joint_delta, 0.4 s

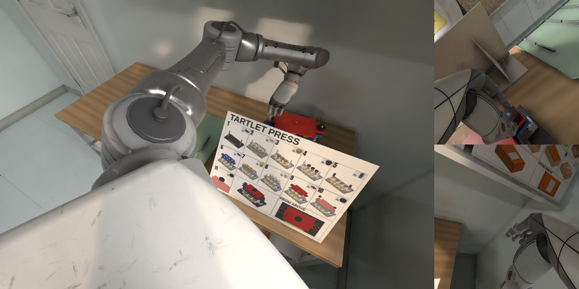R joints 107 49 -56 93 -100 101 -114, 573 -42 542, 0 0 -100, 100 0 0, 104, tips 9 -10 133, 25 112 135, 7 113 135, -11 113 131. L joints 66 59 -73 71 117 -103 -132, 594 413 117, -1 -1 -100, 92 39 -1, 14, tips 15 -30 134, 17 -72 136, 7 -49 68, -11 -46 60. Torso joints 762. Base. Head 58 53. Camera 97 64 652, 32 51 -80, 84 -54 0

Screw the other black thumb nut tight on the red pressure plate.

R500500500500500500500500r500500500 L501501498505496503504505t499505500i502496500m500500502r500501501 B500500500
